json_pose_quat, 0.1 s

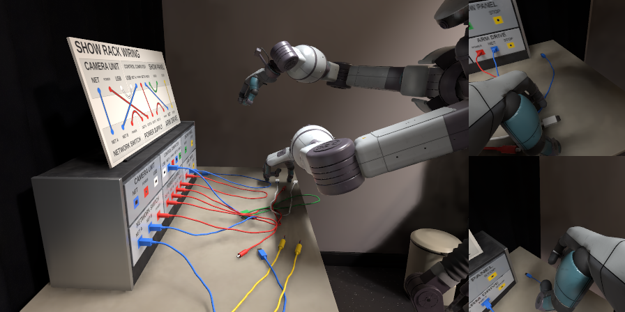R 777 -348 1134, 45 17 -87, 35 -94 0, 21, tips 24 29 134, 25 87 135, 9 54 93. L 630 -355 821, -1 -38 -93, -100 3 0, 50, tips 20 -7 153, 22 -101 154, 9 -54 93. Base. Camera 697 961 1275, 8 -96 -26, -100 -8 -1
{"right": {"position": [0.777, -0.348, 1.134], "rotation": [0.043, -0.953, -0.173, -0.246], "gripper": 0.021, "thumb": [0.024, 0.029, 0.134], "index": [0.025, 0.087, 0.135], "middle": [0.009, 0.054, 0.093]}, "left": {"position": [0.630, -0.355, 0.821], "rotation": [0.136, 0.684, -0.704, 0.135], "gripper": 0.050, "thumb": [0.020, -0.007, 0.153], "index": [0.022, -0.101, 0.154], "middle": [0.009, -0.054, 0.093]}, "base": [0.000, 0.000, 0.000]}

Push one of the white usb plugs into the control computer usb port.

{"right": {"position": [0.778, -0.349, 1.133], "gripper": 0.022, "index": [0.025, 0.088, 0.135]}, "left": {"position": [0.637, -0.352, 0.817], "rotation": [0.136, 0.684, -0.704, 0.134], "gripper": 0.051, "thumb": [0.019, -0.008, 0.153], "index": [0.021, -0.106, 0.155], "middle": [0.009, -0.055, 0.092]}}
